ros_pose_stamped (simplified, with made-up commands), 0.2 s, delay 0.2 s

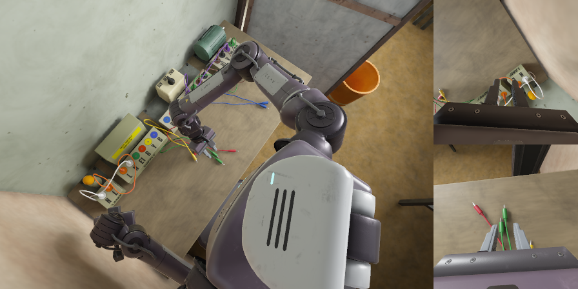R 295 -147 895, -50 0 -87, 1 100 -1, 30. L 386 249 1050, 21 0 -98, 68 71 15, 24. Base. Camera 173 60 1939, 11 -23 -97, -80 -59 5
right_pose: {position: {x: 0.2948, y: -0.1467, z: 0.8950}, orientation: {x: -0.008, y: -0.966, z: 0.001, w: 0.259}}
right_gripper: {position: 0.0303}
left_pose: {position: {x: 0.3863, y: 0.2490, z: 1.0503}, orientation: {x: 0.376, y: 0.921, z: 0.041, w: 0.096}}
left_gripper: {position: 0.0237}
base: {forward: 0.0000, left: 0.0000, turn_left: 0.000}

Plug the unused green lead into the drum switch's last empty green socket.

right_pose: {position: {x: 0.2795, y: -0.1465, z: 0.8873}, orientation: {x: -0.007, y: -0.967, z: -0.002, w: 0.253}}
right_gripper: {position: 0.0224}
left_pose: {position: {x: 0.3865, y: 0.2490, z: 1.0502}, orientation: {x: 0.376, y: 0.921, z: 0.041, w: 0.095}}
base: {forward: 0.0000, left: -0.0002, turn_left: 0.000}
